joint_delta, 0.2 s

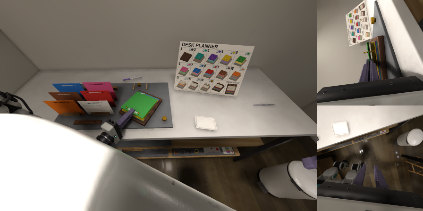R joints 119 74 -104 124 -76 97 -130, 350 -320 1031, 0 0 -100, 0 -100 0, 30. L joints 38 70 -116 120 -74 -81 -138, 391 298 864, 99 -8 -8, -8 1 -100, 2. Torso joints 380. Base. Head 24 52. Camera 139 31 1342, 57 25 -78, 41 -91 0

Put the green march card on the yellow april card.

L500500500500499500500511 B500500500
